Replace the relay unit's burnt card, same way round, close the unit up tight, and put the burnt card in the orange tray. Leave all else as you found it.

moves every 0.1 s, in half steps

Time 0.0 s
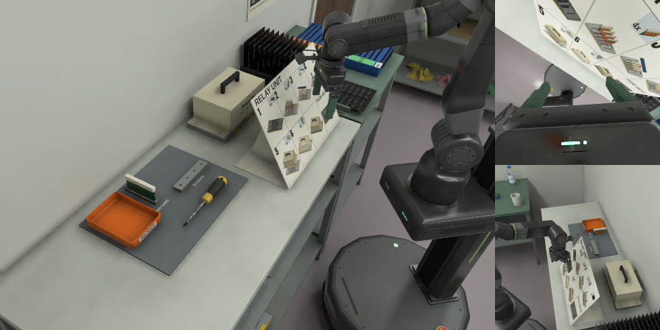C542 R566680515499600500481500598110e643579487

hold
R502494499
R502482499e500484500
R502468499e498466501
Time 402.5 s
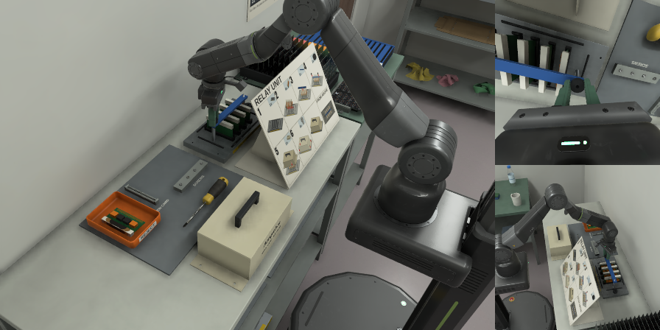C542 R486710529500600500478500402025e542594483

hold
hold
R503498501502498499510
R503498501502498499509
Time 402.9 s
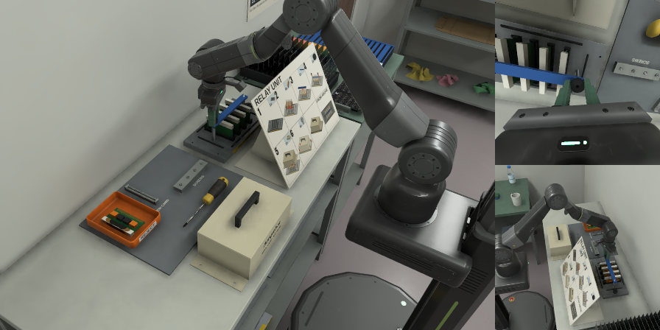C542 R486710529500600500476500403027e542594483

hold
hold
R502498499500492500500
R502498499500454500500
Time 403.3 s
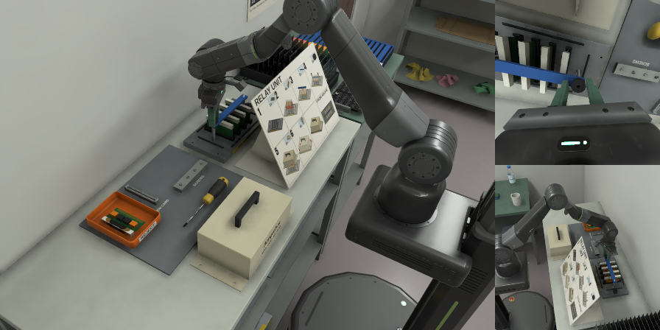C542 R486710529500600500482500402034e542594483

R502500499500412500500
R501500497498392501500
R501498497498388501500
R502498499500388500500
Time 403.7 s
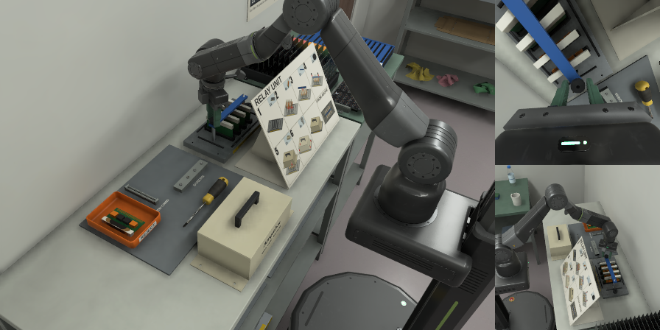C542 R486710529500600500558500418034e542594483

R502498499500388500500
R502498499498388501500
R502498499498388501500
R502498499500388500500
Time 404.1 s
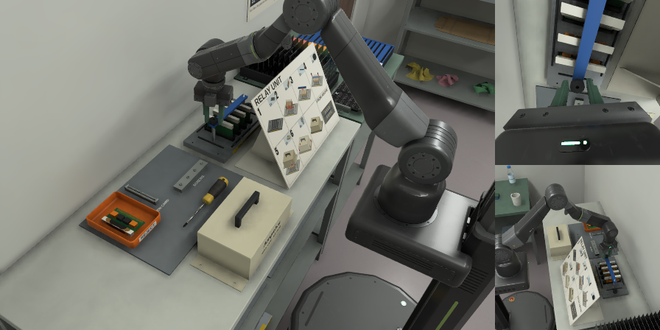C542 R486710529500600500599500488034e542594483

R502498499501388502500
R502498499498390501500
R502498499500390500500
R500500500500388500500
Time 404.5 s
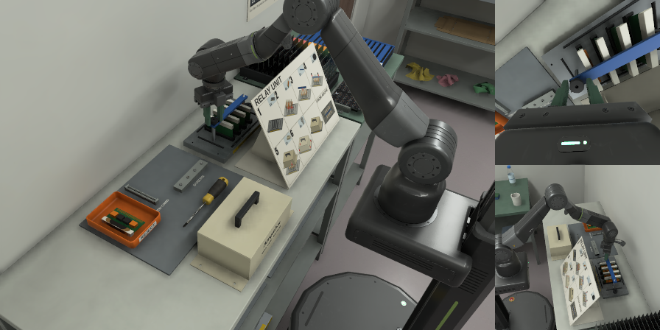C542 R486710529500600500582500557034e542594483

R501500497500388500500
R502498499500388500500
R502498499500388500500
R502498499498388501500
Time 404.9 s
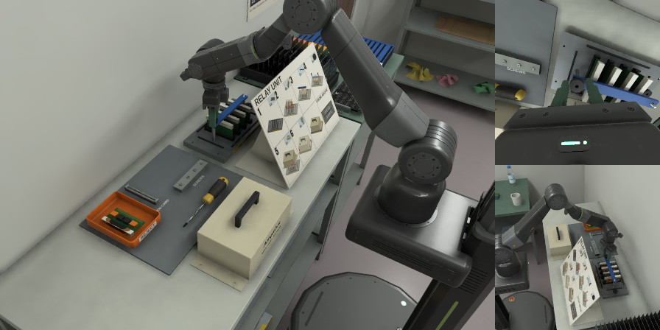C542 R486710529500600500503500600034e542594483

R502498499498388501500
R502498499500388500500
R502498499500388500500
R502498499500388500500
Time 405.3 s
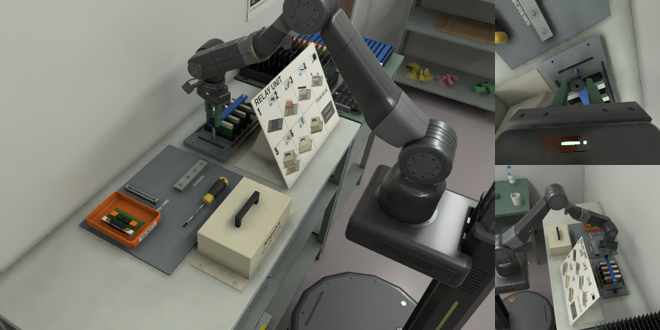C542 R486710529500600500428500569034e542594483

R502500499501388502500
R502500499501388502500
R502498499500390500500
R500498500500390500500
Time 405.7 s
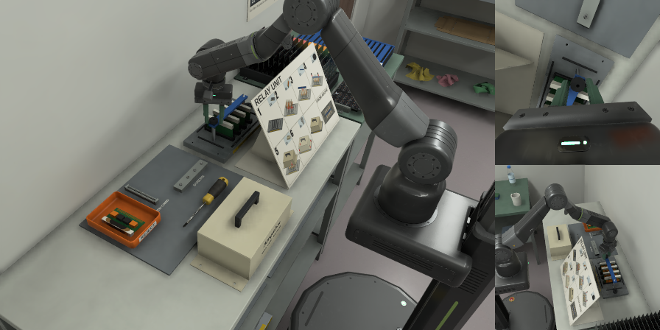C542 R486710529500600500400500494034e542594483

R501498497498388501500
R501498497498388501500
R502498499500396500500
R502498499500434500500
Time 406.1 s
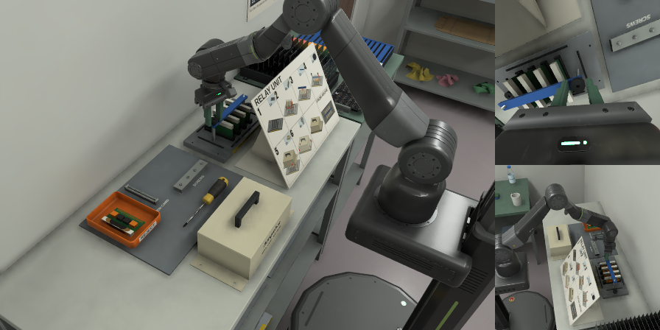C542 R486710529500600500428500430034e542594483

R502498499500476500500
hold
R502498499500500500466
hold
hold
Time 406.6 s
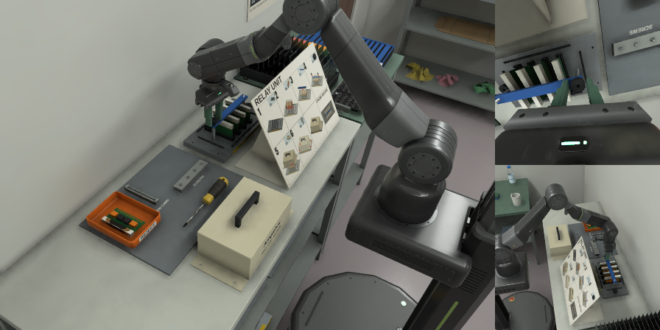C542 R486710529500600500436500423033e542594483

R502500499
hold
hold
R503500501500508500500
R503500501500546500500
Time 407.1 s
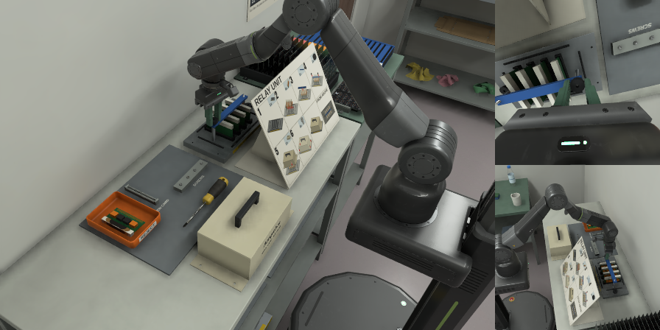C542 R486710529500600500432500427027e542594483

R503500501500588500500
R503500501502608499500
R503500501502614499500
R503500501502614499500
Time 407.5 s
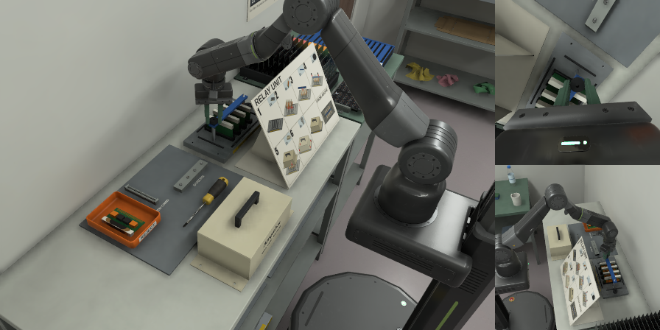C542 R486710529500600499400500497027e542594483

R503500501502612499500
R503500501502612499500
R503500501501612497500
R503500501501612497500
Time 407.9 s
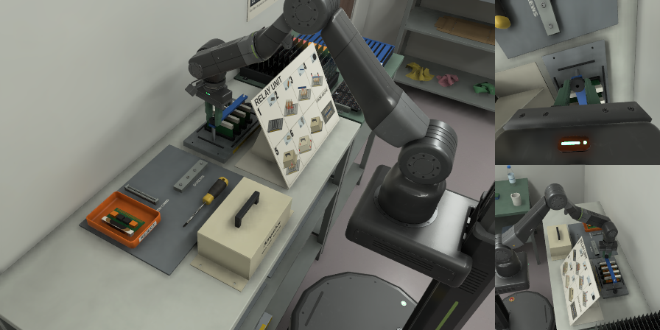C542 R486710529499600500430500572027e542593483

R503500501501612497500
R503500501501612497500
R501500502500612500500
R501500502500614500500
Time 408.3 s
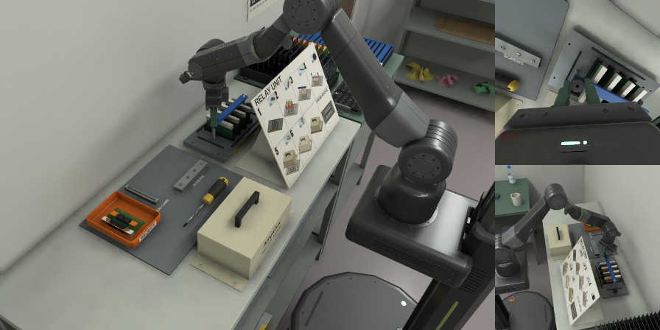C542 R486710529500600500506500600027e542594483

R501500502500614500500
R501500502500612500500
R501500502500612500500
R501500502502612499500
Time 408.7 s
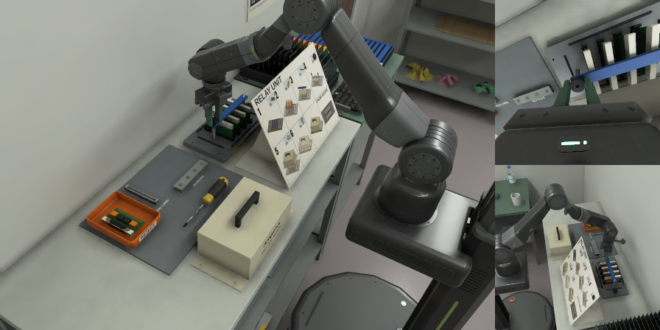C542 R486710529500600500578500562027e542594483

R501500502502612499500
R501500504502612499500
R501500504502612499500
R503500503501612497500
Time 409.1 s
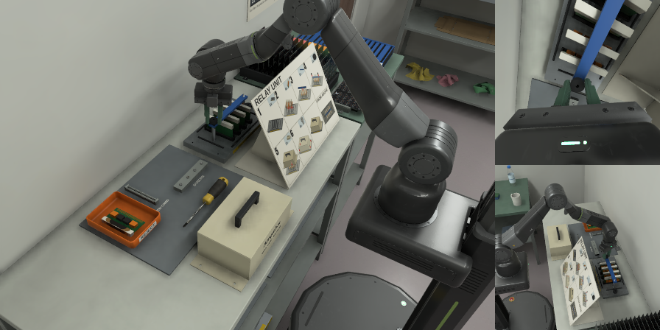C542 R486710529499600500599500484027e542594483

R503500503501612497500
R503500503502614499500
R503500503502614499500
R503500503501612497500
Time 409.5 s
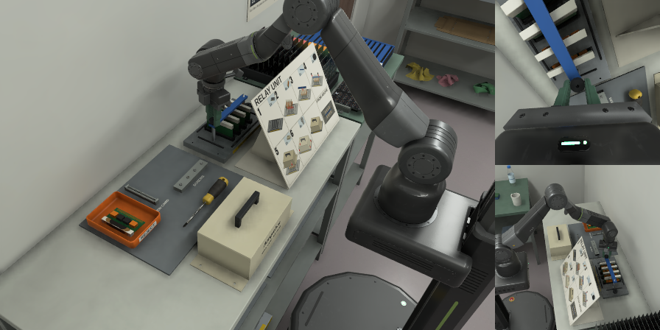C542 R486710529500600500554500416027e542594483

R503500503501612497500
R503500503502612499500
R503500501500604500500
R503500501500566500500
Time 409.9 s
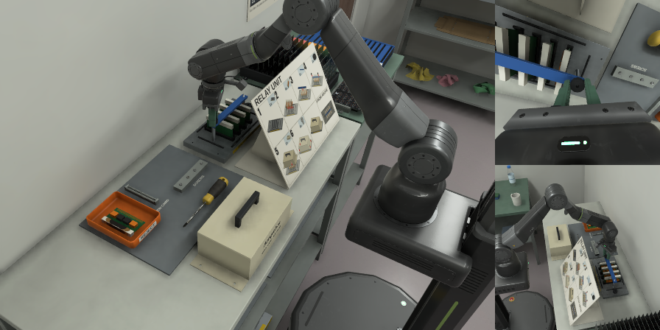C542 R486710529500600500481500402027e542594483

R503500501500526500500
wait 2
R503500501500498500510
R503498501500498500507
hold
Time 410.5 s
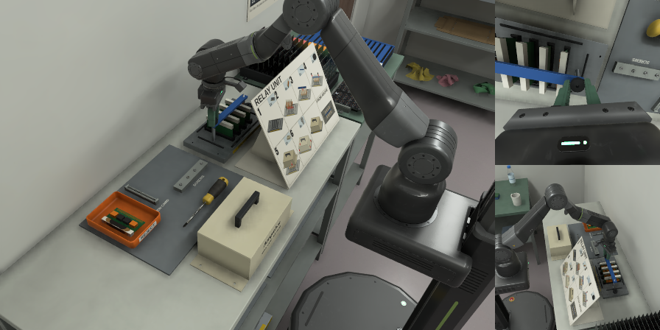C542 R486710529500600500476500403027e542594483

hold
hold
hold
R502498499500492500500
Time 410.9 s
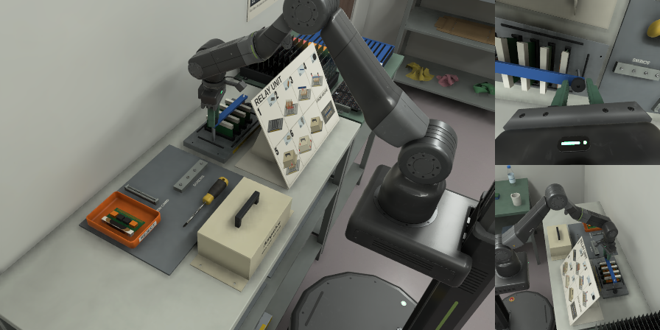C542 R486710529500600500476500403034e542594483

R502498499500454500500
R502500499500412500500
R502500499500392500500
R502498499500390500500
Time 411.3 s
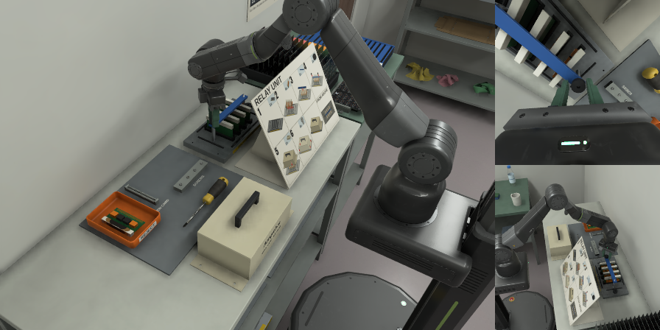C542 R486710529500600500539500408034e542594483

R502498499500388500500
R501498497500388500500
R501498497498388501500
R502498499498388501500
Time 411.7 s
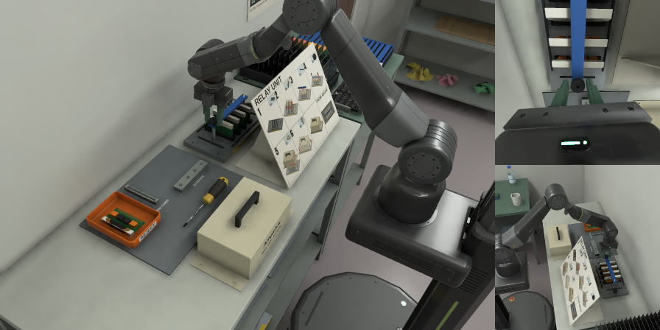C542 R486710529500600500595500467034e542594483

R503498501500388500500
R502500499500388500500
R501498497500388500500
R502498499498388501500
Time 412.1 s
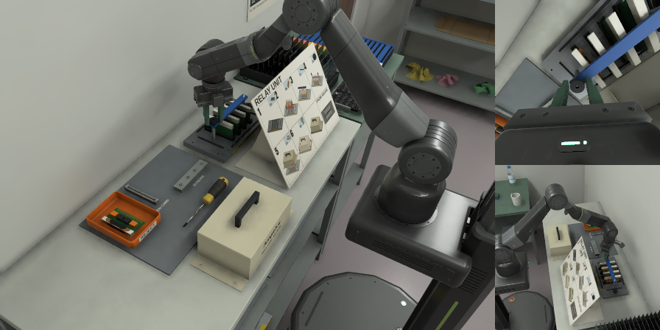C542 R486710529500600500592500539034e542594483

R502498499498388501500
R502500499500390500500
R502498499500390500500
R502498499500388500500
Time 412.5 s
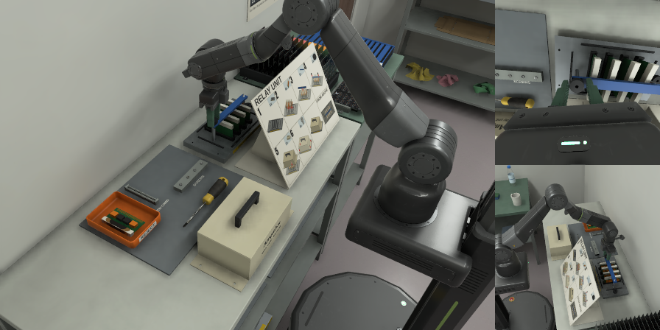C542 R486710529500600500524500597034e542594483

R502498499500388500500
R501498497500388500500
R502498499498388501500
R502498499498388501500
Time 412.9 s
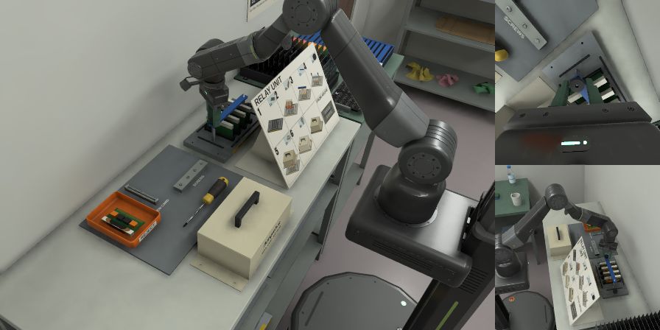C542 R486710529500600500444501583034e542594483

R502500499501388502500
R502500499501388502500
R502498499500388500500
R502498499500388500500
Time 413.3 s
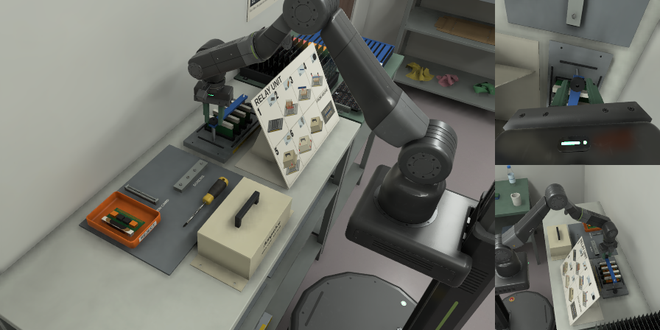C542 R486710529500600500401500514034e542594483

R502498499500388500500
R502498499500388500500
R502498499498388501500
R502498499498396501500
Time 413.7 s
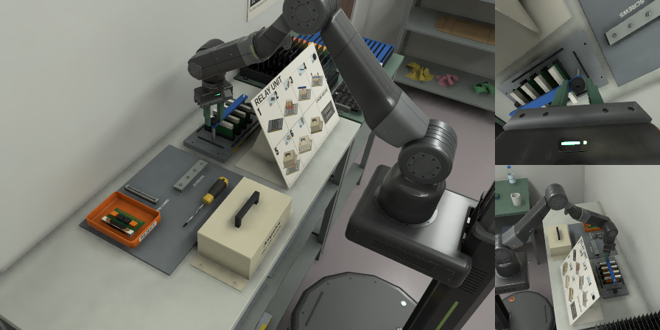C542 R486710529500600500423500437034e542594483

R502498499500436500500
R501498497500476500500
hold
R502498499501500502466
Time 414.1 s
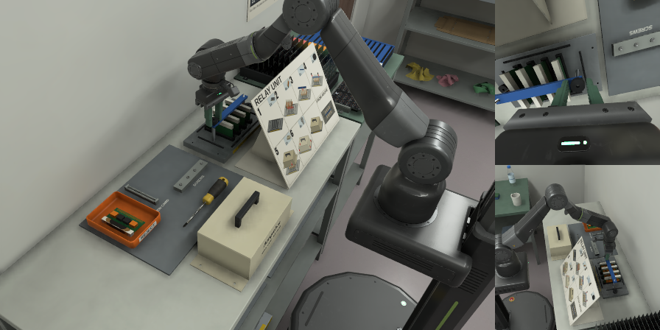C542 R486710529500600500437500423034e542594483

hold
hold
hold
hold
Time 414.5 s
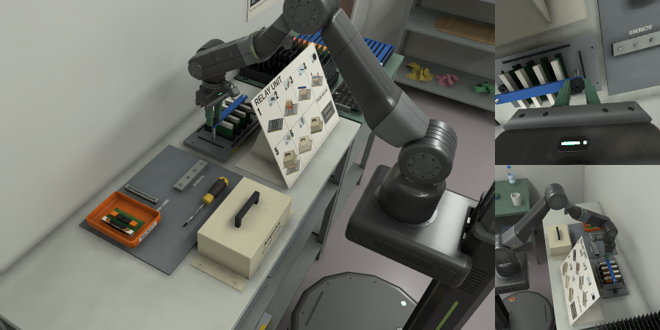C542 R486710529500600500437500423026e542593483

hold
R503500501500508500500
R503500501500546500500
R503500501500588500500
R503500501500610500500
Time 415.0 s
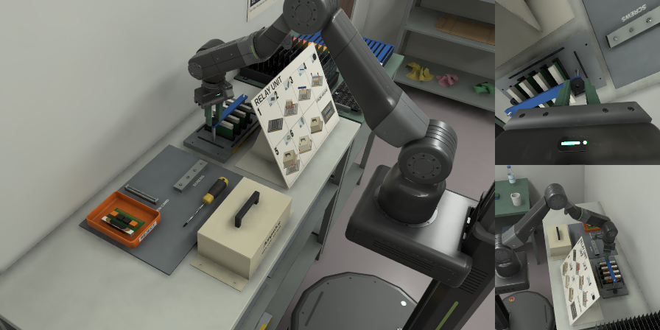C542 R486710529500600500421500439026e542593483

R503500501500614500500
R503500501499612498500
R503500501499612498500
R503500501502614499500
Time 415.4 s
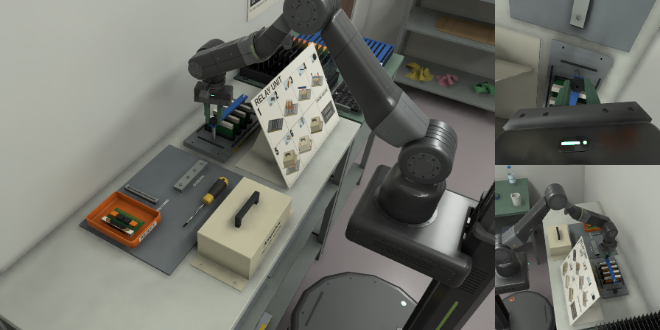C542 R486710529499600500404500527026e542594483

R503500501501614497500
R503500501499614498500
R503498501500612500500
R503498501500612500500
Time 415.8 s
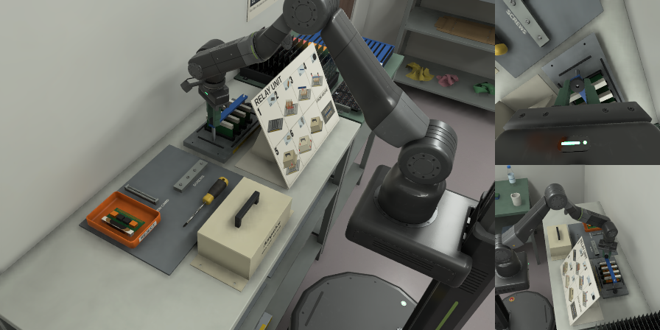C542 R486710529500600500455500589026e542594483

R503498501500614500500
R503498501500616500500
R503500501500616500500
R501500502500618500500
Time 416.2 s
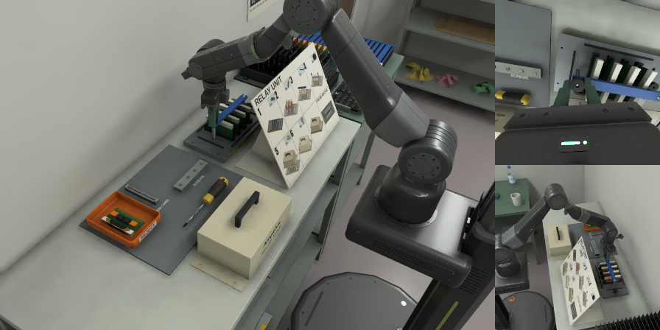C542 R486710529500600500534500594028e542593483

R501498502500616500500
R503498501502616499500
R503498501502616499500
R503498501500616500500
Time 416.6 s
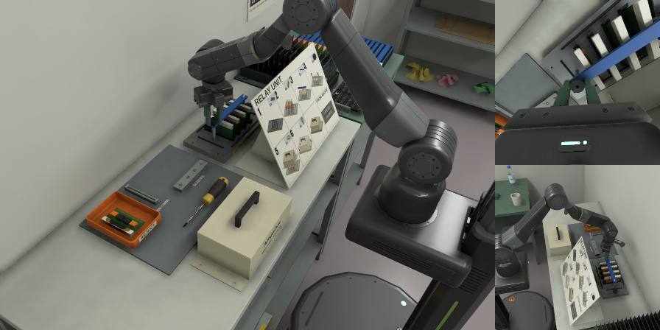C542 R486710529500600500593500537028e542594483

R503498501500616500500
R504498499500614500500
R503500497500606500500
R501500497500570500500
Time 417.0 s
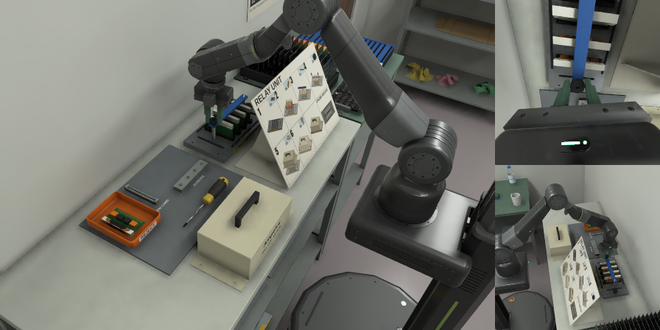C542 R486710529500600500591500458028e542594483

hold
hold
hold
R502498499500534500500
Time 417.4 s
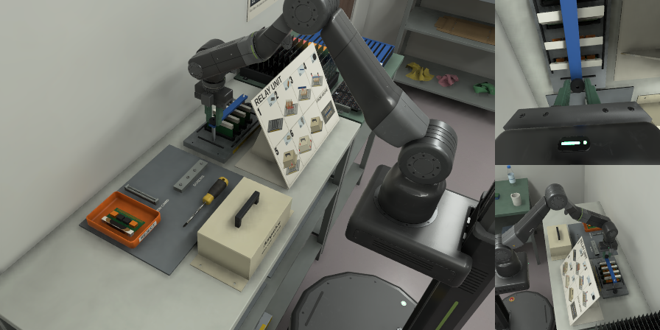C542 R486710529500600500586500448027e542594483

R502498499500562500500
R502498499500548500500
hold
hold
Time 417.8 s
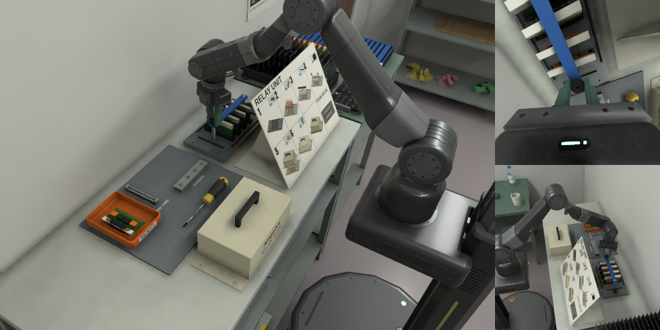C542 R486710529500600500567500426025e542594483

hold
R500498500500536500500
R500498500502564499500
R500498500502552499500
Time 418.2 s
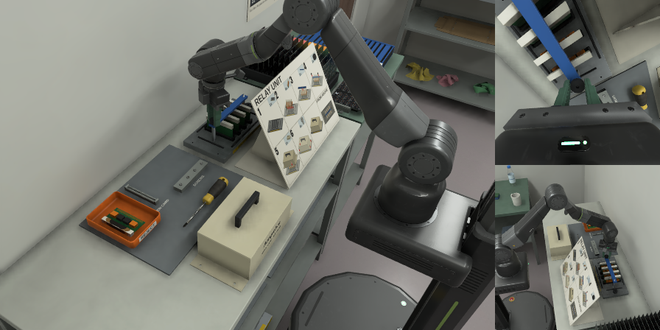C542 R486710529500600500550500413027e542594483

hold
hold
hold
R501498502500504500513
hold
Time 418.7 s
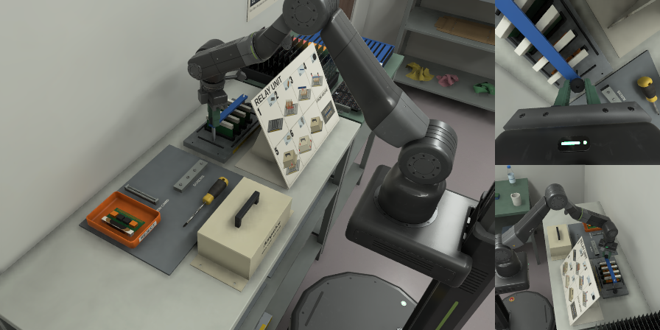C542 R486710529501600500542500409027e542594483

hold
hold
hold
R504500499
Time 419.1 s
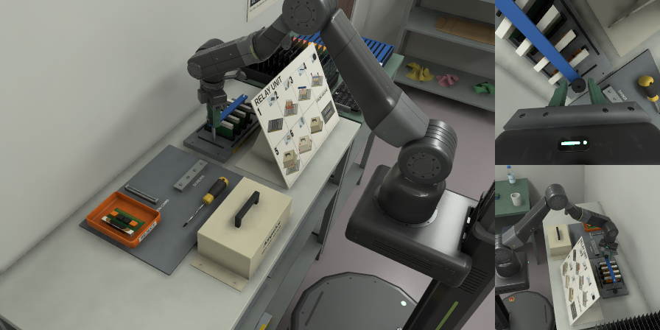C542 R486710529501600500541500409040e542594483

hold
hold
hold
R502478499501498502500
R503460503501490502500
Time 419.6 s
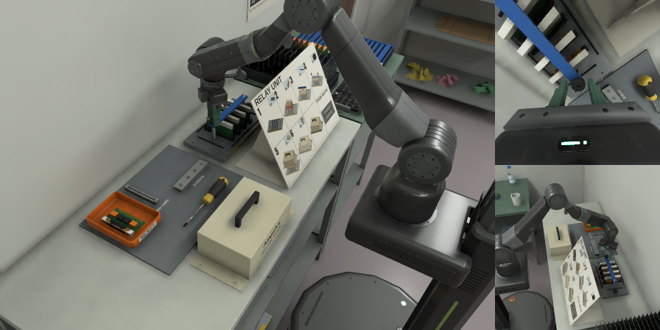C542 R486709529500600500542500409040e542593483

R512462515500464500500
R519478529500434500500
R525488538498412501500
R527494543498404501500
